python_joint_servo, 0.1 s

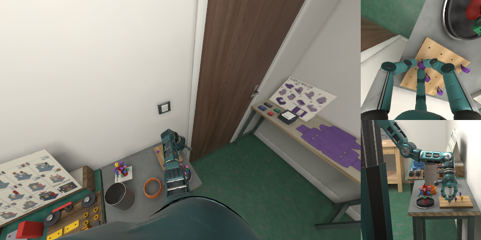R joints -31 30 58 -37 -79 -101, 519 196 63, -3 2 -100, -73 68 4, 17, tips 0 -20 152, 13 8 153, -13 7 154. Torso joints 835. Base. Head 20 47. Camera 105 27 880, 64 23 -73, 34 -94 0
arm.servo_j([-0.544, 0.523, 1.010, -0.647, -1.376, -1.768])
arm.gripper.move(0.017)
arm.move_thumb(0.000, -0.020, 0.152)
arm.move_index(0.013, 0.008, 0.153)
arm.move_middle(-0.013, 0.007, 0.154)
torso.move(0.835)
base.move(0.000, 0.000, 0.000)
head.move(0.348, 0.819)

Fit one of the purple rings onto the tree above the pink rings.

arm.servo_j([-0.521, 0.515, 1.107, -0.593, -1.435, -1.893])
arm.gripper.move(0.002)
arm.move_index(0.009, 0.006, 0.152)
arm.move_middle(-0.009, 0.005, 0.152)
head.move(0.350, 0.820)
